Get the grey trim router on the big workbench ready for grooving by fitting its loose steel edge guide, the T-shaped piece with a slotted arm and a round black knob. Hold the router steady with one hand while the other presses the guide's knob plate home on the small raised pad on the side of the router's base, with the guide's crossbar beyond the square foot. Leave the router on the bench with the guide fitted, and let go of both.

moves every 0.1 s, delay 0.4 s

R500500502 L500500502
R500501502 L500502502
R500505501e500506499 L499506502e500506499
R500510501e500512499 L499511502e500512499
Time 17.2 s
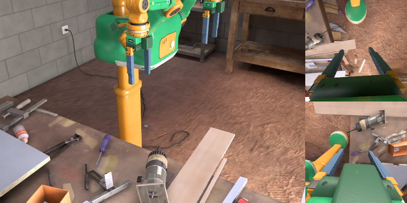C529 R489608484500600500446500416080e514557528 L554594543500600499554500584080e543554589

R499516501e500518499 L499516502e500519499
R499521502e500521500 L500521502e501521500
R500525502e501523500 L500525502e501521502
R500525502e502523499 L500526502e501520503
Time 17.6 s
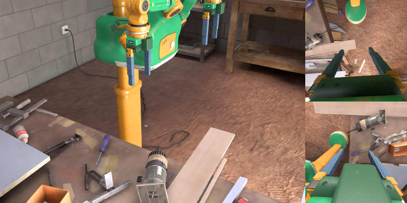C529 R489609484500600501446500416080e514558528 L554596543500600500554500584080e543554589

R499523502e501522499 L499523502e501520501
R499519502e500520499 L499520502e500521499
R500519501e500520500 L499520502e500521499
R500519501e500520499 L499520502e500521499
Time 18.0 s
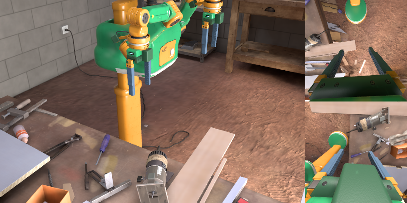C529 R489619484500600501446500416080e514566528 L554605543500600500554500584080e544562590

R500520501e500521499 L500520502e500521499
R499519502e500521499 L500520502e500522499
R499521502e500521500 L500521502e500522499
R500520502e500521500 L499520502e500522499
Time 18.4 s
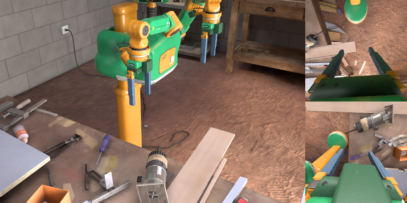C529 R489628484500600500446500416080e514575528 L554614543500600500554500584080e544570590

R500520501e500521499 L499521502e500522499
R500520501e500522499 L500522502e501522499
R500521501e500522499 L500521502e501522499
R500520502e500521500 L500520502e500522499
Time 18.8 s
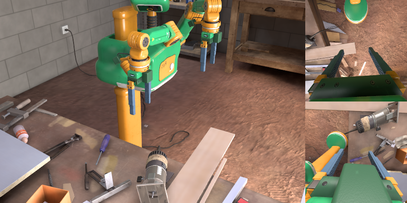C529 R489637484500600501446500416080e514584528 L554623543500600500554500584080e544579590

R499520502e500521500 L499521501e500522499
R499520501e500521499 L499521501e500522499
R499520501e500521499 L499520502e500521499
R500520501e500521500 L500520502e500521499
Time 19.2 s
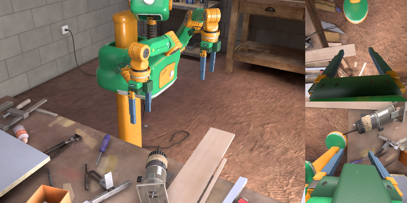C529 R489645484500600501446500416080e514593528 L554631543500600500554500584080e544588590

R500518502e500521500 L500519502e500522498
R500514502e498520500 L500515502e499524496
R500509501e498514500 L499509502e499519496
L499504501
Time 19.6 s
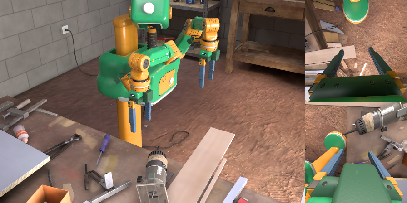C529 R489654484500600501446500416080e514601528 L554641543500600500554500584080e544597590

hold
R499501502
L500501502
hold
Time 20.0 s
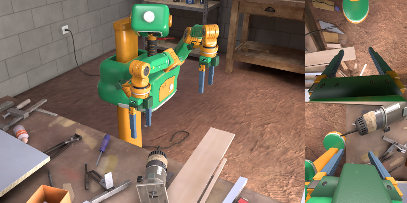C529 R489659484500600500446500416080e514609528 L554646543500600500554500584080e543606589

R500500501
L497502500499498502500
R500500501 L494504496498495505500
L486508488496489511500e512508497
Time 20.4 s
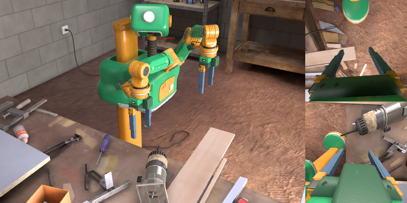C529 R489660484500600501446500416080e514609528 L554646543500600500554500584080e543606589

L479512481494483518500e518510498
L475514477493480522500
L475513476492479522500
L474512476492479522500
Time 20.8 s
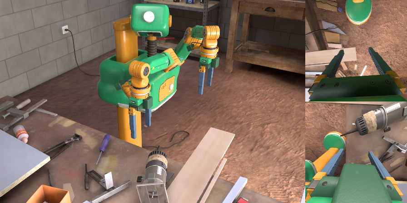C529 R489660484500600500446500416080e514609528 L552647541495600498550504587080e544606589

L475511476492479523500
R501500499500502500500 L476510475492478523500
R502502495499506499500 L477510474492478523500
R505504488499514498500 L477511474492479523500
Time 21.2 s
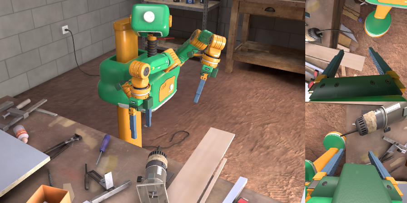C529 R489660484500600501446500416080e514609528 L542653531468593483519524595080e551609589

R507505481499522498500 L478512475492479522500e514509506
R509506476499527497500 L479513475493478522500e513511503
R509506474498528497500 L480515475493478522500e515518499
R510506474498529496500 L480516475492479523500
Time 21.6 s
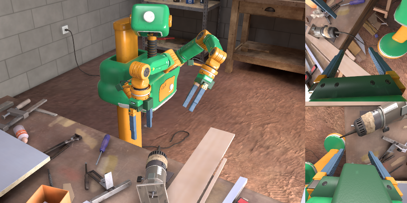C529 R490660482501600500441501419080e514609527 L532658520448576461480533592080e559612594

R510506475498529496500 L481518476492479522500
R509506474498529496500 L481519476493478522500
R509506474497529496500 L481521476493478522500
R509506475497528496500 L482522476492479522500
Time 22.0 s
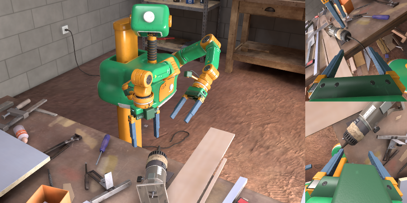C529 R494663472504600499415503447080e513614519 L523664508443553438443529577080e564617595

R508506477498526497500 L484521479493480521500
R506504484498518497500 L490515486495485516500
R503501491498510498500 L495509493497491509500
hold
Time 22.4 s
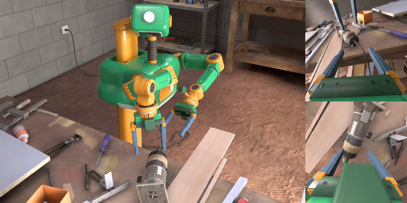C529 R497666462507600496402506482080e511618512 L516671498450532419419515556080e570637589

hold
R500500501
L499500501
hold
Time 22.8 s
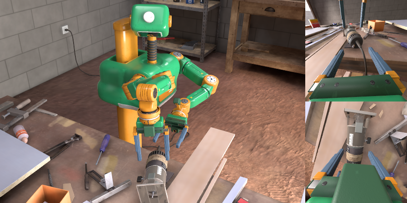C529 R500668455508599492401509510080e509621508 L511678491464515408407498536080e566662585

hold
R499499502 L499500502
R499499503
L499500502
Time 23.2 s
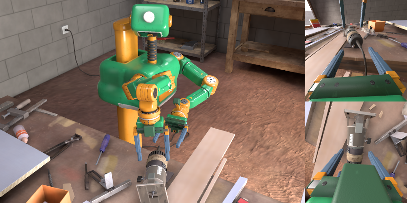C529 R500668455509599491401509509080e509621508 L511678491464515408407498536080e565663585

hold
hold
hold
R501504502
R501510503501500500500
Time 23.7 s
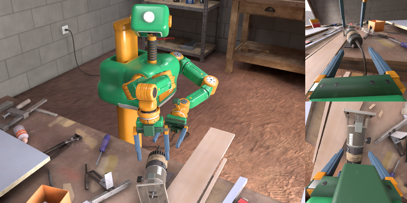C529 R500667455509599491401509509080e509621508 L511679492464515408407498536080e565663585

R502516504502500499500
R503521504
R503523503501500500500
R503522502e505508499
R502521501
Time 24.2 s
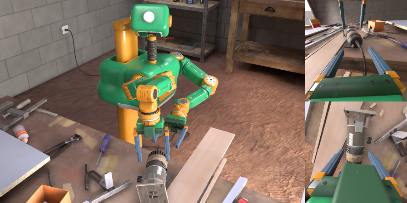C529 R500669455509599491401509509080e510622508 L511679492464515408407498536080e565663585

R502519500
R501513500
R500508501
hold
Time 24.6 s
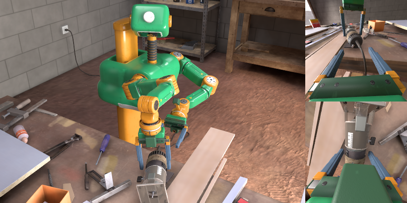C529 R501679456509599494401510510080e512626508 L511679491464515408407498536080e565663585

hold
hold
R500500501500500500460
R500500501500500500460
